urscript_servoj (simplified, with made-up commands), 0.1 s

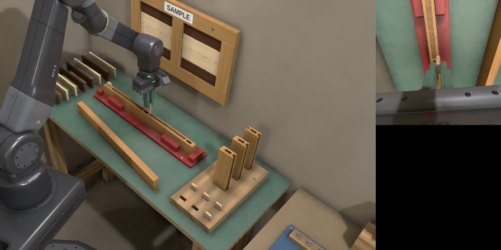R joints 10 40 89 0 51 99, 529 -150 122, -1 0 -100, -95 33 0, 7. Torso joints 471. Base. Camera -413 -644 973, 70 25 -66, 40 -91 8
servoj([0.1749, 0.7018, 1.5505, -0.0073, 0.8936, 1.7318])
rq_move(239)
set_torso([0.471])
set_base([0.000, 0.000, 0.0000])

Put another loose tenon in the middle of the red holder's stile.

servoj([0.1400, 0.7383, 1.5276, -0.0010, 0.8755, 1.7624])
rq_move(255)
